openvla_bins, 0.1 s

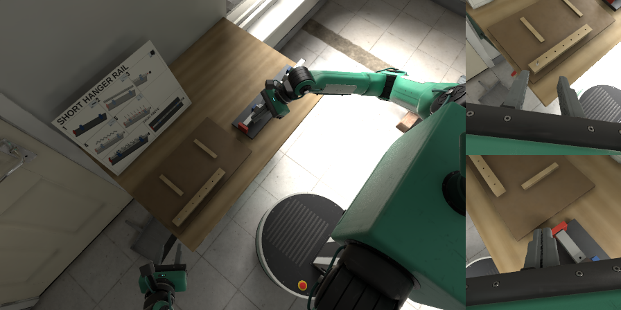R 82 -136 989, -67 50 55, -38 -86 33, 1. L -176 267 762, -4 -45 89, 100 -4 2, 40. Base. Camera 1006, 0 -35 -94

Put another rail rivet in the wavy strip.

137 115 135 128 128 129 0 128 128 128 128 128 128 93 128 128 128
